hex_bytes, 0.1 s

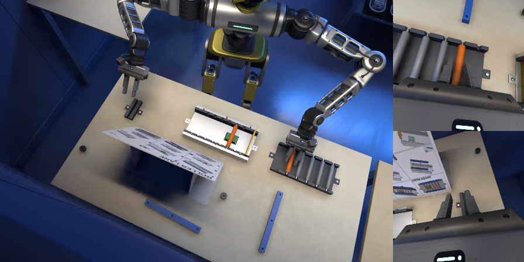R -267 978 592, -27 70 -66, -93 0 38, 30. L 408 1105 342, -26 75 -61, -92 0 40, 28. Base. Camera 1979, 1 92 40, 100 -1 0

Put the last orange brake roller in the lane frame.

800800800800800800B9E800800800800800800FF5800800800
